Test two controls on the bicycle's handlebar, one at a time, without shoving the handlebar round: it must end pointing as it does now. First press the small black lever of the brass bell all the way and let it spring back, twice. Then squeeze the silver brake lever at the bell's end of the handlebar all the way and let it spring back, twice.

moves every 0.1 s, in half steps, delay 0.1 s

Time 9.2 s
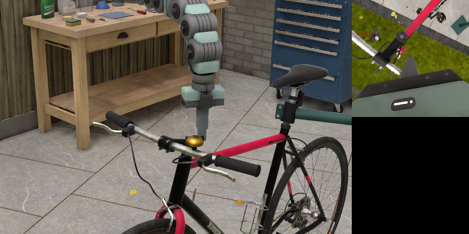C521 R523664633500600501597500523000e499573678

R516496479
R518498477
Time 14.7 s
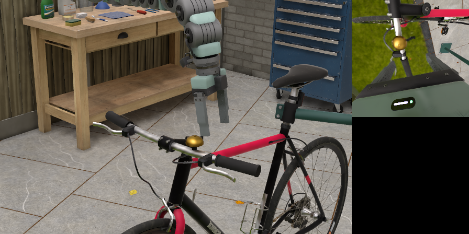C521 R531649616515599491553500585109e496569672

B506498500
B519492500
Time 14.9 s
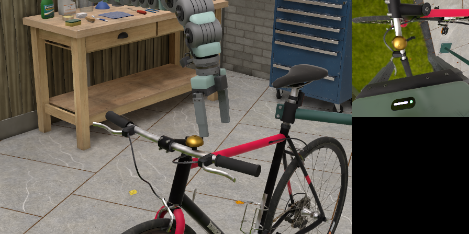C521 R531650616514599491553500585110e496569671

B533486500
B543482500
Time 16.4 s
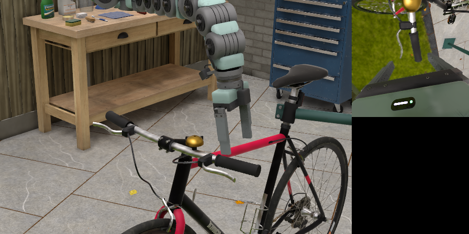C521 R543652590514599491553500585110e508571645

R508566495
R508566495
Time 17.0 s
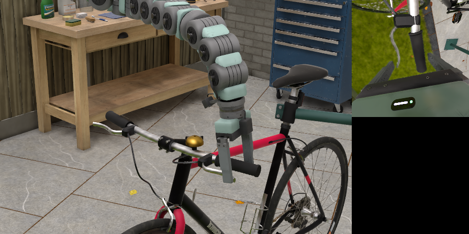C521 R545671589514599491553500585110e507583640

hold
hold
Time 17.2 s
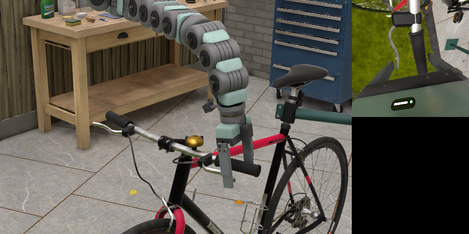C521 R545673589514599491553500585110e507583640

hold
hold
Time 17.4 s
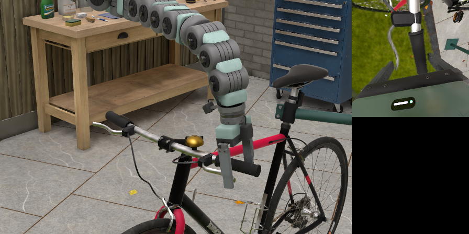C521 R545672588515599491553500585110e507583640

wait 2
R500500498
hold
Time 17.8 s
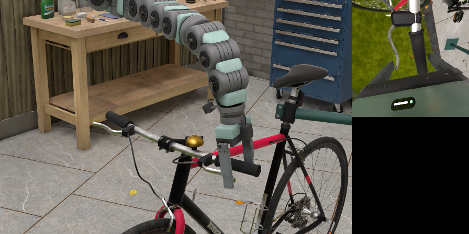C521 R545672588515599491553500585110e507583640

R498500498
hold
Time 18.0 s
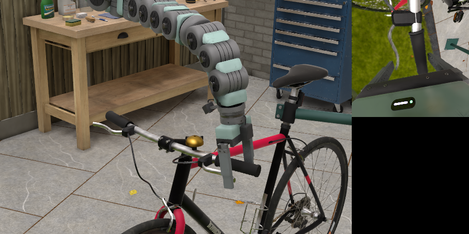C521 R545672588515599491553500585110e507583640

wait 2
R500504500500500500460
R502506500500500500460
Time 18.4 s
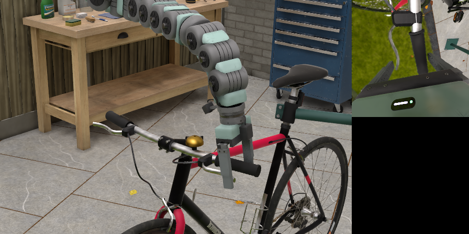C521 R545672588515599491553500585110e507583640

R502504500500500500460
hold
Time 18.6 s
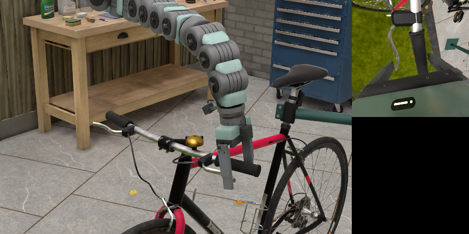C521 R545673588514599491553500585110e507584640

R502500504
R502500504500500500460
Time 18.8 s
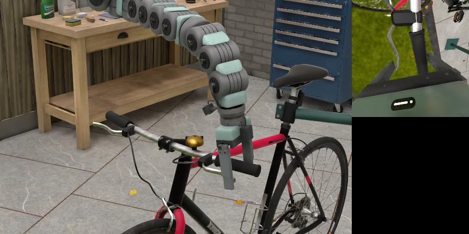C521 R545673588514599491553500585097e507584640

R504500506500500500490
R502502504500502500490
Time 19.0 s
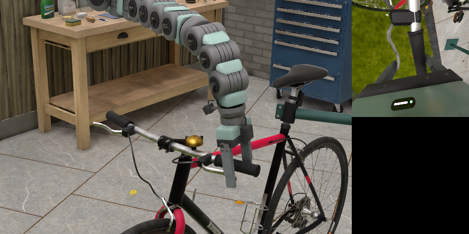C521 R546673589515599491552500586080e508583641

R502504504500504500490
R504506502502506500490
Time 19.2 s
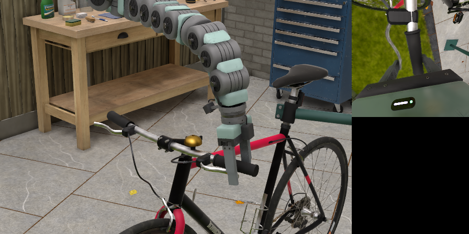C521 R546672590515599491551501586066e508583642

R504506504502506500490
R502504504500506498490
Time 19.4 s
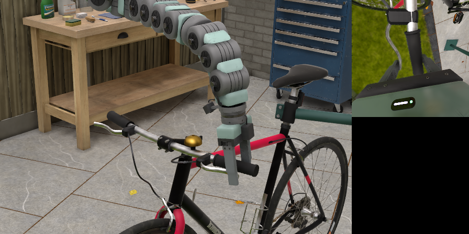C521 R547673590514599491551500586065e508583642

R504504502500506498490
R502504504500506500490
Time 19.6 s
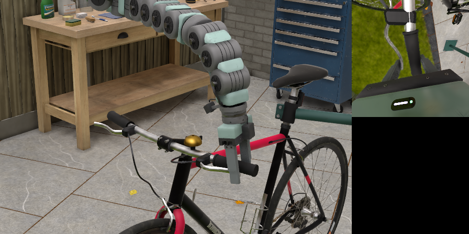C521 R547673590515598491550500587062e508583642

R502504506500508500490
R505504508
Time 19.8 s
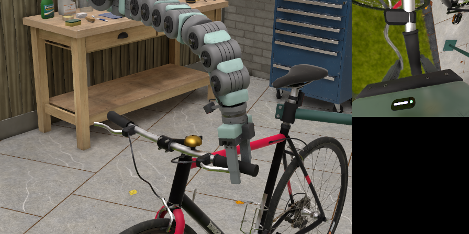C521 R547673591515598491550500587060e509583642

R504504506500508500490
R503504508500506500490
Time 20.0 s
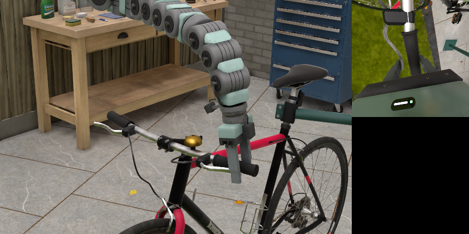C521 R547673591515598491550500586057e509583642

R503504508500506500490
R503502510500508500490
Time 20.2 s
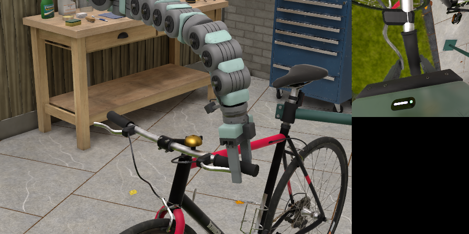C521 R548673591515598491550500587057e509583642

R503502510500508500490
hold
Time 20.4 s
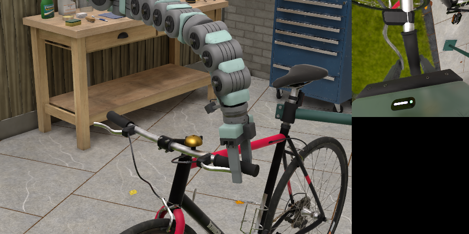C521 R548673591515598491550500587057e509583643

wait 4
R501502512
R499502514
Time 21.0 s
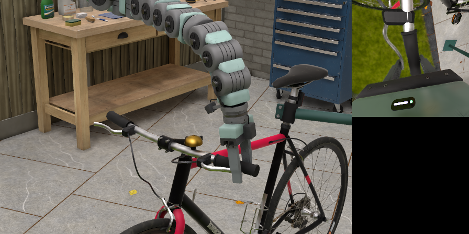C521 R548673591515598491550500587057e509583643

hold
hold
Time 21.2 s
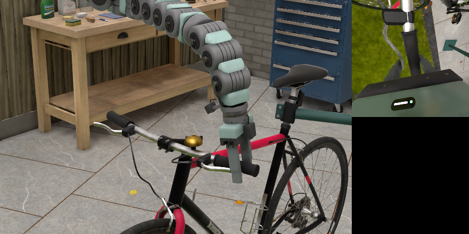C521 R548673591516598491550500587057e509582643

hold
R501504510500506502540
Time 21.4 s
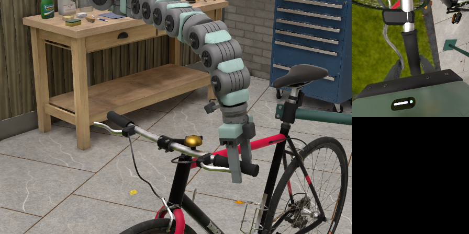C521 R548673591516598491550500586057e509582643

R500504506500506502540
R496502498500508502540
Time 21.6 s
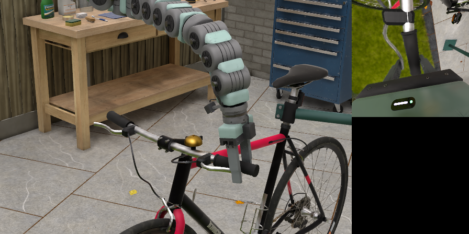C521 R548673591515598491550500587057e509583642

R492502495500508500540
R491502491500506500540
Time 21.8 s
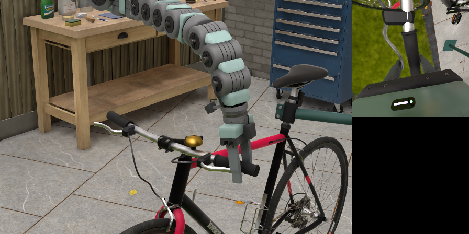C521 R547673591515598491550500586058e508583642

R494502494502504502531
R494500496
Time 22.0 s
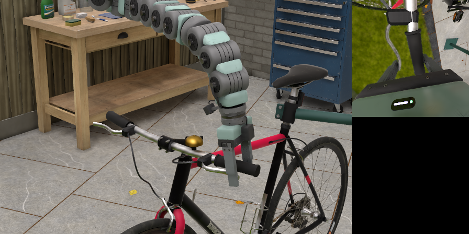C521 R546673589515598491552500585090e507584640

R496498494
hold
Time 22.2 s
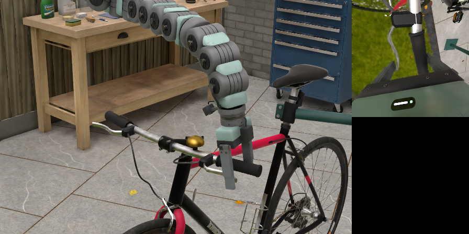C521 R546674589515599492552499585100e507584640

hold
hold
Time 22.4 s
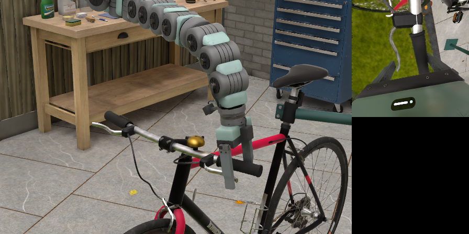C521 R546673589515599492552500585100e507584640

hold
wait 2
R500500500498500500460
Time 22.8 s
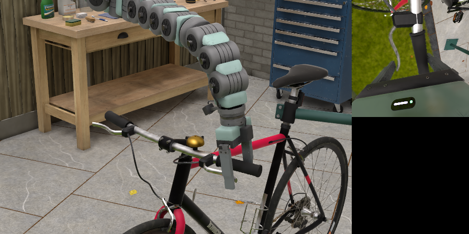C521 R546673588515599492552499585100e507584640

R502500500498500500460
R502500502500502500460
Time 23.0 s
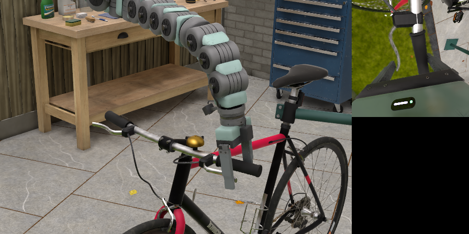C521 R546673588515598491552500585100e507584640

R500500502
R502500502500500500460
